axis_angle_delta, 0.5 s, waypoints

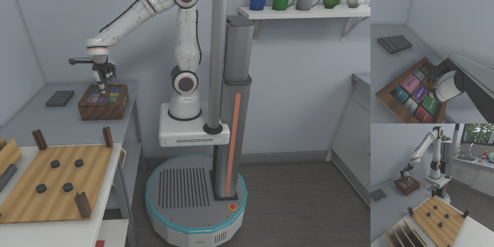R 471 -100 894, 2 -4 -100, 22 -97 4, 12, tips 22 49 176, 35 83 179, 9 82 178, -15 60 80, -31 59 73. Base. Camera 100 1063 1441, -3 -83 -55, -100 5 -1

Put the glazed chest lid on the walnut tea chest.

position: 0.0 0.0 -0.3; rotation: -0.14 0.07 0.99 0.1; gripper: 1.9; thumb: 0.0 -0.4 0.0; index: 0.0 0.4 0.0; middle: 0.0 0.3 0.0; ring: 0.0 0.1 -0.1; little: 0.1 0.0 0.1
base: 0.0 0.0 0.0
